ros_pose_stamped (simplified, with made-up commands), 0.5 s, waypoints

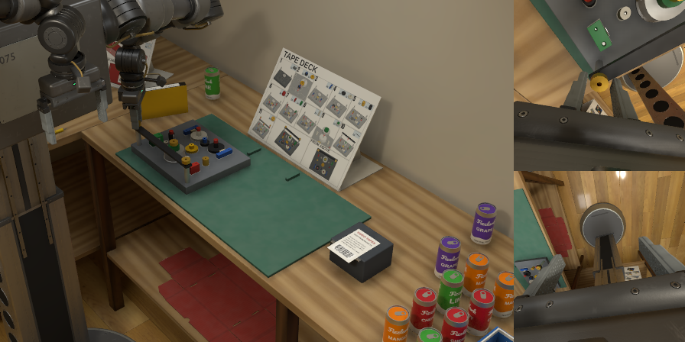R 315 -30 534, 0 0 -100, 0 -100 0, 110. L -191 453 123, 0 0 -100, 66 -75 0, 34. Base. Camera 1506 -687 1335, -59 57 -57, 70 72 0
right_pose: {position: {x: 0.3155, y: -0.0297, z: 0.5345}, orientation: {x: -1.000, y: 0.001, z: 0.000, w: 0.000}}
right_gripper: {position: 0.1100}
left_pose: {position: {x: -0.1914, y: 0.4530, z: 0.1226}, orientation: {x: 0.937, y: 0.351, z: 0.000, w: 0.001}}
left_gripper: {position: 0.0345}
base: {forward: 0.0000, left: 0.0000, turn_left: 0.000}

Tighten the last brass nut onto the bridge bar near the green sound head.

right_pose: {position: {x: 0.3156, y: -0.0297, z: 0.5343}, orientation: {x: -1.000, y: 0.000, z: 0.000, w: 0.000}}
left_pose: {position: {x: -0.1917, y: 0.4533, z: 0.1223}, orientation: {x: 0.544, y: 0.839, z: -0.001, w: 0.000}}
base: {forward: 0.0000, left: 0.0003, turn_left: 0.000}
